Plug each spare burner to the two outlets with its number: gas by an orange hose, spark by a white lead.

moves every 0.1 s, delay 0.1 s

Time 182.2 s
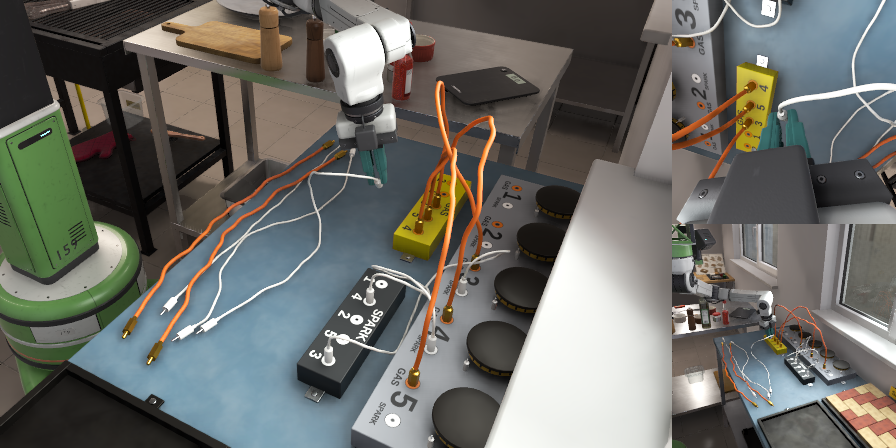C538 R520650469521598498402521506010e479588548

R492499441484492502500
R491499441484492502500e501518471
R491500441484492502500
R492500442484492502500
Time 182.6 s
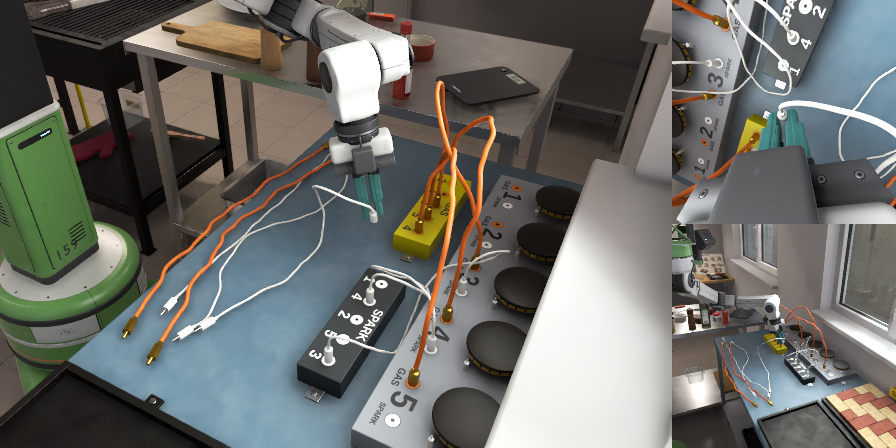C538 R516650444520596479402518490010e480597536

R492500442484492502500
R492501442484492502500
R492505442484492502500e493517469
R492512446485492502500e490517471
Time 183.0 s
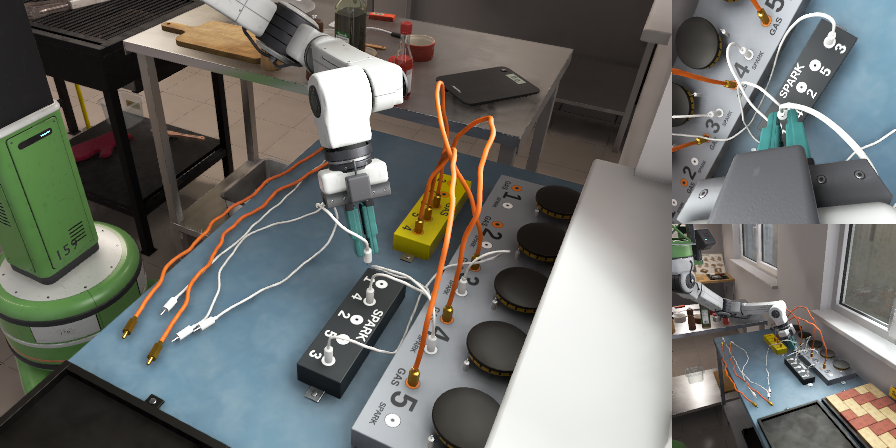C538 R513650420520589460404510475010e478605523

R493520453486493502500e486519474
R496525468489495501500e484519483
R498526483492496500500e485517492
R498522494
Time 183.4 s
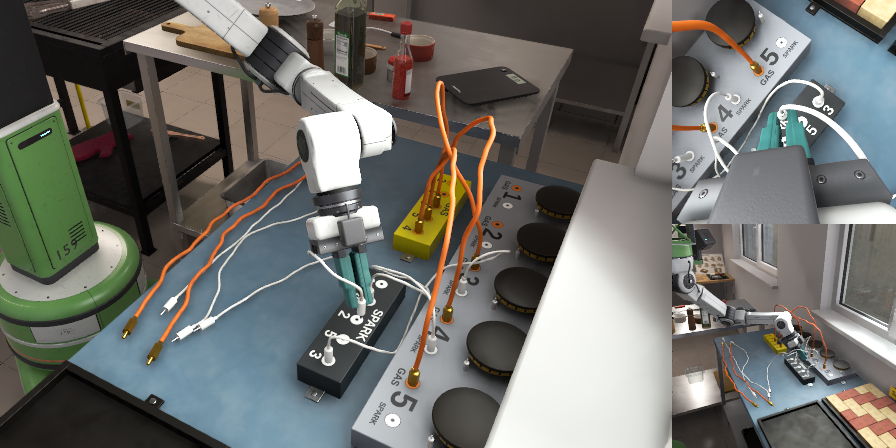C538 R510658401521581446407501464010e473612512

R497517500
R493511504
R489505507
R487500508
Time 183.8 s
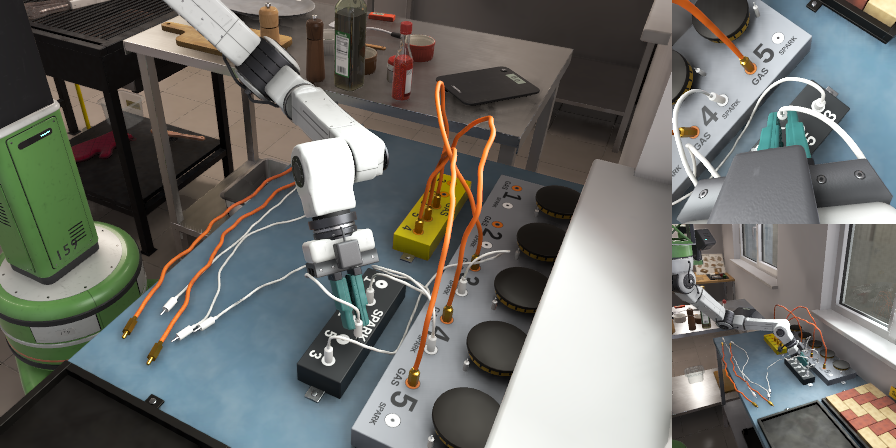C538 R509665400523579443407500463010e469616512

R488497507
R492498504
R497499501
hold
